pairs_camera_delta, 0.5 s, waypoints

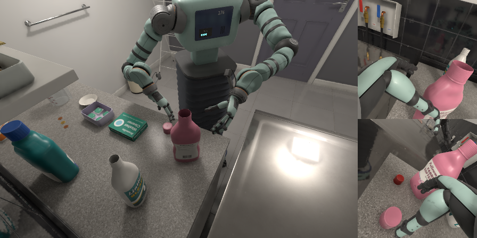R -60 -24 757, 14 67 73, 64 50 -59, 81, tips 13 -11 103, 18 89 104, 3 89 106. L 110 2 588, -83 46 32, -12 -71 70, 81, tips 13 10 103, 18 -89 104, 3 -89 105. Camera 644, -6 -70 -72

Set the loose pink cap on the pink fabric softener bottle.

R: position x=+3 y=+24 z=+28 rotation rx=-1.6 ry=-4.8 rz=+1.2 thumb thumb_x=+0 thumb_y=-1 thumb_z=+0 index index_x=+0 index_y=+0 index_z=+0 middle middle_x=+0 middle_y=+0 middle_z=+0 | L: position x=+0 y=+0 z=+0 rotation rx=+0.0 ry=-0.1 rz=+0.0
